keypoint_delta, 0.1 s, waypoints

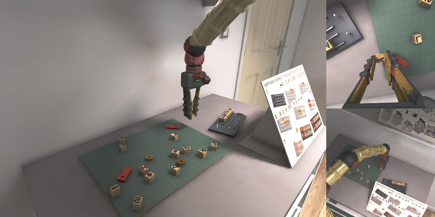R 120 360 772, 0 100 0, -87 0 -50, 23. Base. Camera 445, 0 40 91, 100 1 0

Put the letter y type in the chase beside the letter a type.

R552500511501500482499500517 B501500500
